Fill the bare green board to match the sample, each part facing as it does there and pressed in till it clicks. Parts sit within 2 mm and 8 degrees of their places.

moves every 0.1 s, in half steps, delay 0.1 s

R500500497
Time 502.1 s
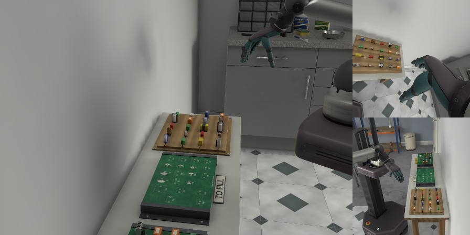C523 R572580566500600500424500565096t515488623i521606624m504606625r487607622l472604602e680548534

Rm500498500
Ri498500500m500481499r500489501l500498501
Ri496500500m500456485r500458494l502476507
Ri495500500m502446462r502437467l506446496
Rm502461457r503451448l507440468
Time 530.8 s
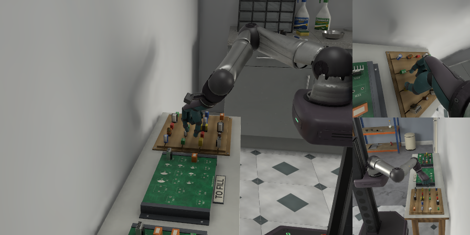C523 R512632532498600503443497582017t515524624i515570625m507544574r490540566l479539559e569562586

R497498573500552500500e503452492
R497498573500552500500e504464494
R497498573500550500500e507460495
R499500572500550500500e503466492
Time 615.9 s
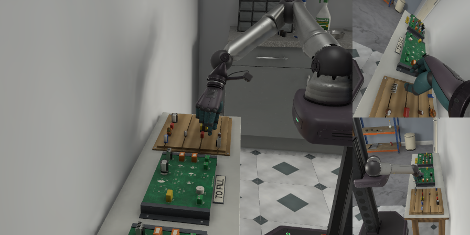C523 R530626523498600497465496407021t515521624i515572625m507543574r490540566l479539560e605539594

R537530534499466498500
R523534523501478497500
R513526510
R505516502
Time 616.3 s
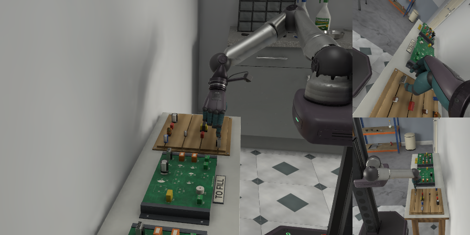C523 R535630529499600496481496402021t515521624i515572625m507543574r490540566l479539560e609547597

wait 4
R502500499
hold
R501500497
hold
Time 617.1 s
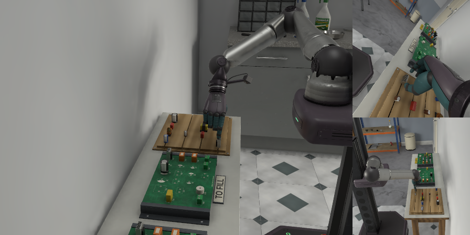C523 R536633529500600497483497401021t515521624i515572625m507543574r490540566l479539560e608548597

R501500497
R501500497
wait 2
R502508499
R502516499500498500500
R502522499e495520504
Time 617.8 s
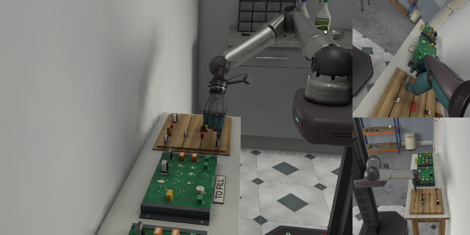C523 R536633529500600497483497401021t515521624i515572625m507543574r490540566l479539560e608548597

R501522497t500504500i500496500
R501520497
R501514497t500504500i500496500
R502508499t500503500i500496500
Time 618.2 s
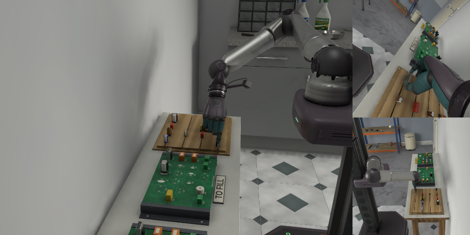C523 R536637529500600497484497401016t515525624i515569625m507543574r490540566l479539560e607551598

Rt500503500i500496500
Rt500503500i500496500
Rt500499500i500499500
Rt501505499i501494499r500500499l500500499
Rt501511498i502489497m500500497r500500497l500500497
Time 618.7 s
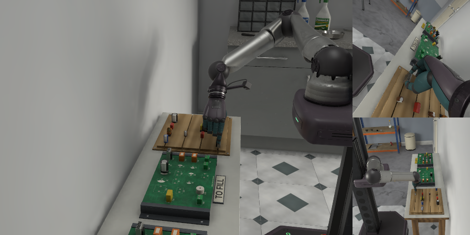C523 R536638529500600497484497401012t515527624i515566626m507543574r490540566l479539560e607552598

Rt501515496i502485495l501500497
Rm500500497r500500497
Rt501516496i502485496m500500497r500500497l501501498
Rm500500497l501500498
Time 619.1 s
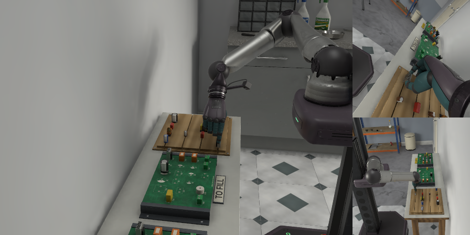C523 R536638529500600497484497401010t515528624i515564625m507543571r490540563l479539557e607552598

Rm500500497r500500497l500500498
Rm500500497l500500498
Rm500500497r500501497l500500498
hold
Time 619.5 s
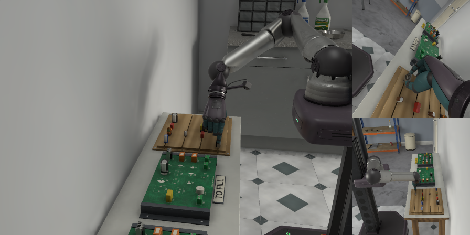C523 R536638529500600497484497401010t515528624i515564625m507543567r490540559l479540554e607552598

R502498499m500501497r500501498l500501498
R502486499
R501472497501502502500
R497452493501510502500m500501499r499501499l500501499
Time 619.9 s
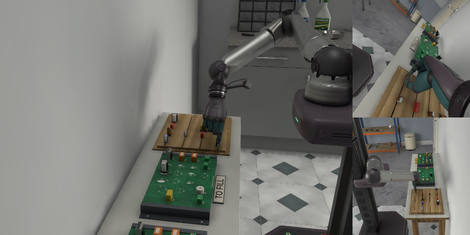C523 R536637529500600497484497401011t515529624i515564626m507544563r490541557l479541552e607551598

R494438485500524500500
R485444476500542500500
R479460468500558500500
R474478461498570501500
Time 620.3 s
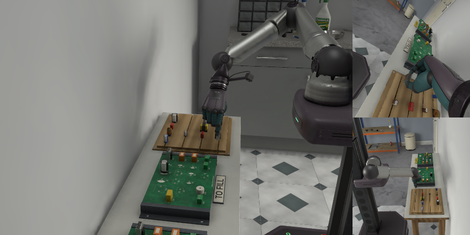C523 R534628527499600497470497405011t515529624i515564626m507545563r490542556l478542551e609544596

R473488457498574501500
R473494457500576500500
R473496457500576500500
R473496457500576500500
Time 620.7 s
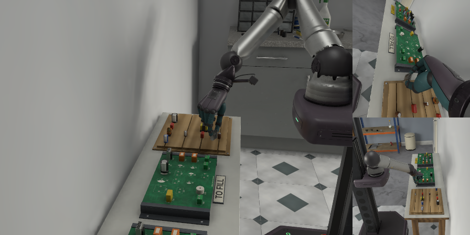C523 R530627521499600498438497421011t515529624i515564626m507545563r490542556l478542551e604525587

R472494460499574503500e394354300
R468492462500574504500e404388298
R467490464501576506500e422422314
R465492465502578504500e435448330
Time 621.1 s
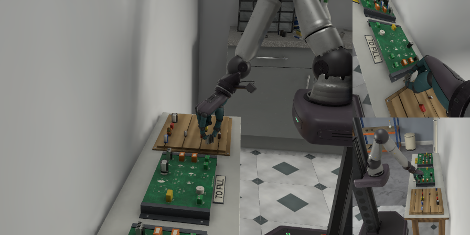C523 R526627513499600497412498453011t515529624i515564626m507545563r490542556l478542551e587501559

R470494465503578503500e447464338
R471496464503578501500e455478345
R473498462503576501500e463488355
R472498460502576499500e469498369
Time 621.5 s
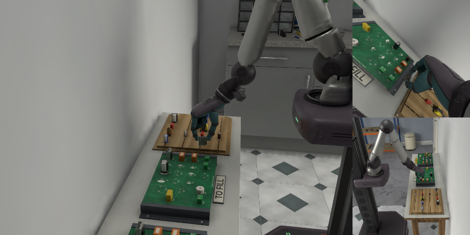C523 R519626507496600499400496499011t515529624i515564626m507545563r490542556l478542551e577494532

R473500457502576499500e472506386
R475500457500576500500e472514405
R476502456500576500500e467520425
R476502456499578498500e462526442
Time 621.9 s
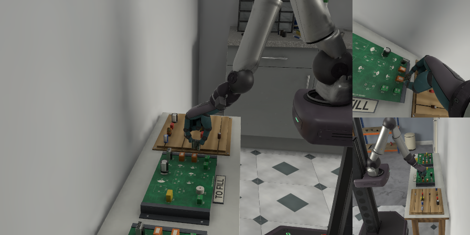C523 R514626501496600501409496540011t515529624i515564626m507545563r490542556l478542551e572494514

R477502458499578498500
R477502458499578498500
R477502458499576498500
R477502458499576498500
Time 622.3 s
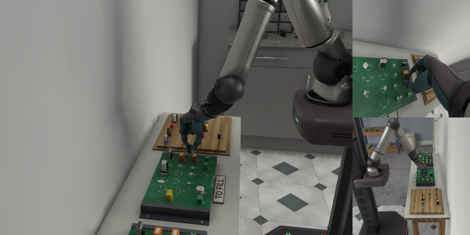C523 R509626494496600502434496575011t515529624i515564626m507545563r490542556l478542551e566499505

R475500458499576498500
R475502458499576498500
R474504459499576498500e444560476
R474506461500574500500e442566477
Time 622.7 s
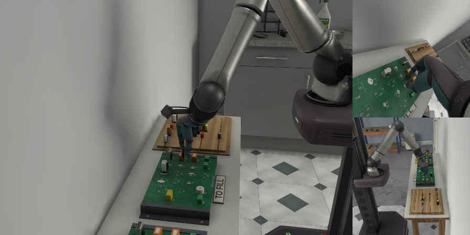C523 R505626487498600503471496596011t515529624i515564626m507545563r490542556l478542551e558506500

R475510463500570500500e447566477
R480514469500558500500e456558478
R484518479500546500500e465550480
R491520489498528501500
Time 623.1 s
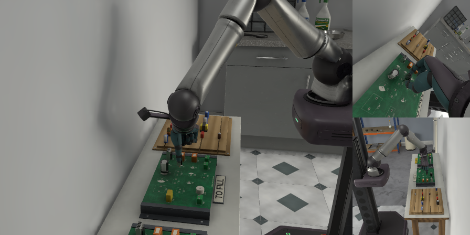C523 R501628481500600504508496600011t515529624i515564626m507545563r490542556l478542551e549516496

R496518495
R500516500
R502512499
R501508502500500500500
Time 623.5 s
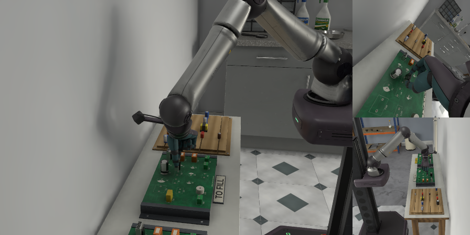C523 R500631480500600503517497599011t515529624i515564626m507545563r490542556l478542551e546521494

R501506502
hold
hold
hold
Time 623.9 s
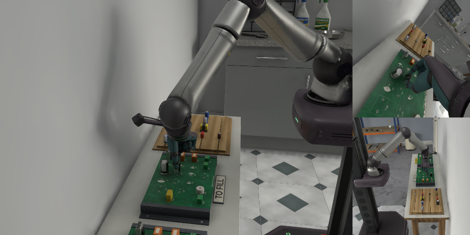C523 R500632480500600503517497598011t515529624i515564626m507545563r490542556l478542551e546522494

R503498501
hold
hold
R503496503
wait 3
R503502501
R503504501
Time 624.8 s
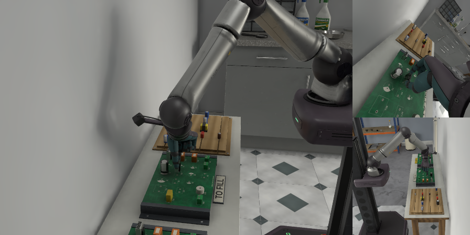C523 R500632480500600503517497599011t515529624i515564626m507545563r490542556l478542551e546522494

R503508501502502499500
R501510502
R501510502
R501510502
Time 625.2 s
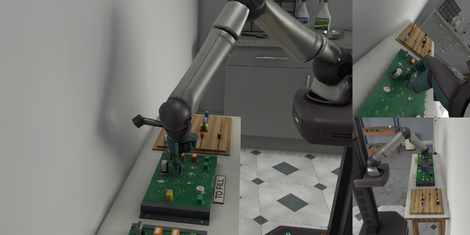C523 R500633480500600504517496598011t515529624i515564626m507545563r490542556l478542551e545523494

hold
R503510501
hold
hold
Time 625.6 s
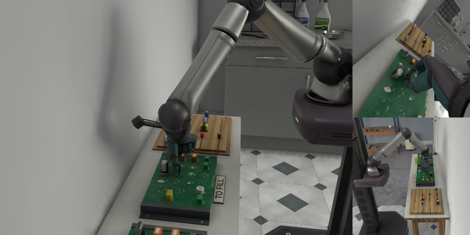C523 R500634480500600504518496598011t515529624i515564626m507545563r490542556l478542551e545523494

Rt502515496i502485495r500501500
hold
R505508502
hold
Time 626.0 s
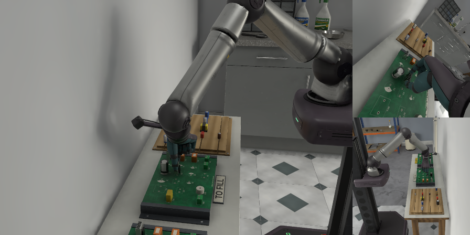C523 R499634480500600504518496598011t515528624i515563625m507545563r490543556l478542551e545524494

R505502502
R505496502
R505492502
R503488503
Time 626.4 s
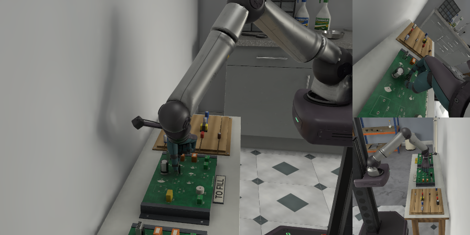C523 R500634480500600504518496598012t515528624i515563625m507545563r490543556l478542551e545523494

R503488503
hold
hold
hold
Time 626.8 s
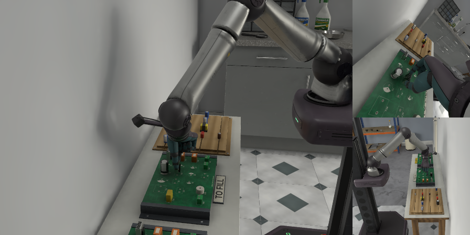C523 R500633481500600504518496598012t515528624i515563625m507545563r490543556l478542551e545522494

hold
R501500502496498502500
hold
R502504504
R502508504498500501500
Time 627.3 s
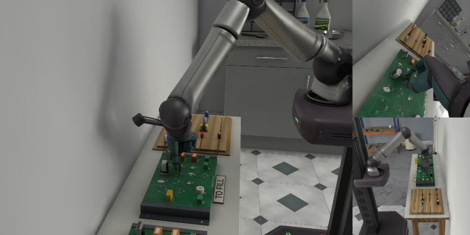C523 R500633481500600503517497598012t515528624i515563625m507545563r490543556l478542551e546522495

R503510501
R503510501
R503508501
hold
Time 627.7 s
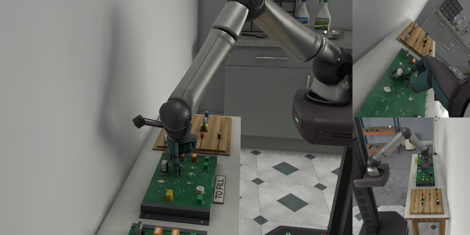C523 R500634481500600502517498598012t515528624i515563625m507545563r490543556l478542551e545523495

R501502502
hold
hold
Rt500508498i501493498
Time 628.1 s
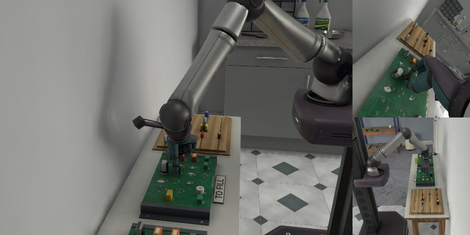C523 R500635481500600502517498599012t515528624i515563625m507545563r490543556l478542551e545523495

Rt501500500i500499500
Rt500498500i500502500
Rt500496500i500504500
hold
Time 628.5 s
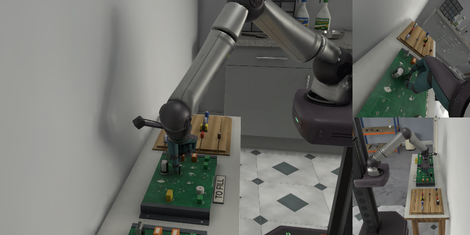C523 R500635481500600502517498599015t515526625i515565625m507545563r490543556l478542551e545523495

Rm500500501
R503498501i500502500m500499505r500498504l500499501
Rm500499506r500499504l501498505
R503492501m499500506r500499507l500499504
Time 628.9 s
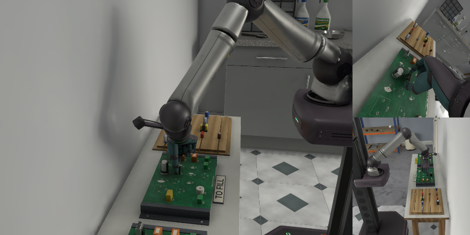C523 R500635481500600502517498598018t515523624i515569625m507544566r490541558l478541552e545523495

R503480501m499500506r500499505l500499503
R502466514500494500500m500499505r500499505l501498503
R500454535500482500500r500500502l501499503
R499456557500470500500t500505500i500496500m500500502r500500502l501500503
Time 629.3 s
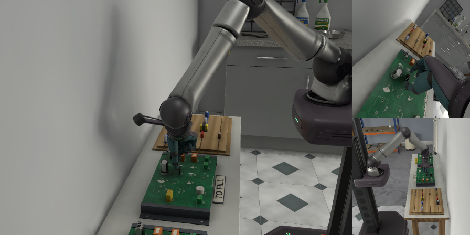C523 R500632482500600502516498599018t515523624i515570625m506543573r490540565l479538557e546521495

R498466575500460500500l500501502
R496478587500454500500t500502500i500499500
R496488591500452500500t501507499i501494499m500500499r500500499l500501500e534454544
R497494593500452500500t500503499i500497499m499500500l501500500
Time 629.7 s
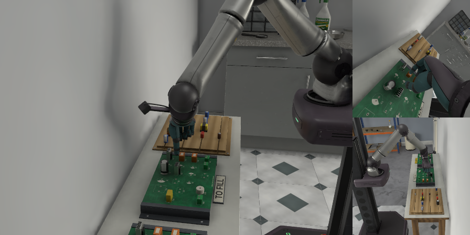C523 R499627493499600502494498600013t515527624i515567625m506544574r490540566l479539559e551513502

R499496592500452500500t501508498i501492498m500500498r500500498l500500499
R497498593500450500500t499497501i499502501m500500501r500500501l500500501
R497498593502450499500r500500501l500500501
R497498593503450501500
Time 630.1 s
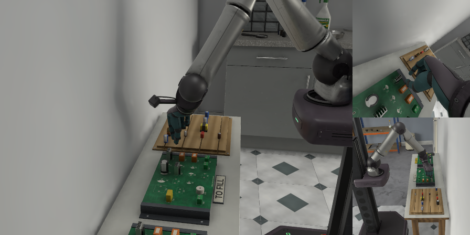C523 R498627508499600502467498594007t515531624i516563625m506543573r490540566l479539559e556507510

R499498592501450502500
R499498592501450502500
R499498592500450500500
R497498593500452500500
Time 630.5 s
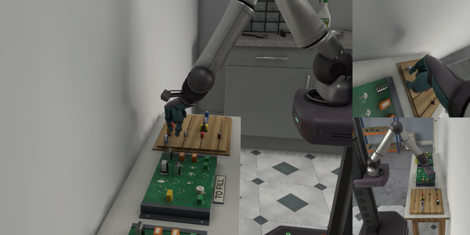C523 R497627521498600502445497583011t515528625i515566626m506543574r490540566l479539560e561502517

R497500593500452500500
R499500592500452500500
R499498592500450500500
R500498591500450500500
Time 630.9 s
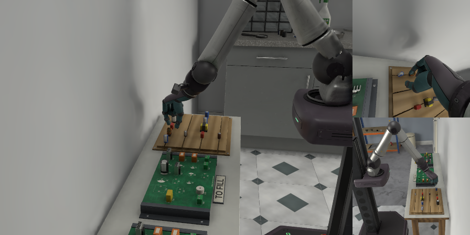C523 R496627538498600502422497563011t515528625i515566626m506543574r490540566l479539560e565500525

R499500594500450500500
R499502594500450500500
R499506594501450502500
R498512590501452502500
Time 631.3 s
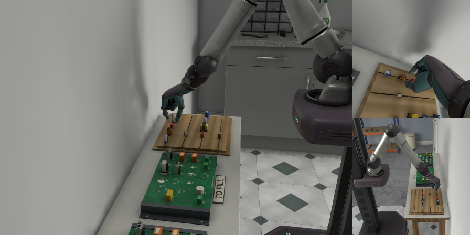C523 R495627552498600501408498539011t515528625i515566626m506543574r490540566l479539560e569501538

R497526584501456502500
R498534566501466502500
R499540542
R500534520499490503500
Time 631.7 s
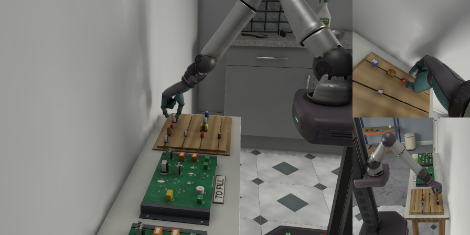C523 R495631565497600501401497517011t515528625i515566626m506543574r490540566l479539560e575508559

R501522506
hold
R502504499
hold
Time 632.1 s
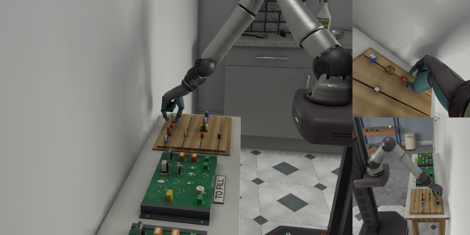C523 R494635567496600500401496514011t515528625i515566626m506543574r490540566l479539560e576513566

hold
hold
R502498499
hold
hold
hold
R501498497
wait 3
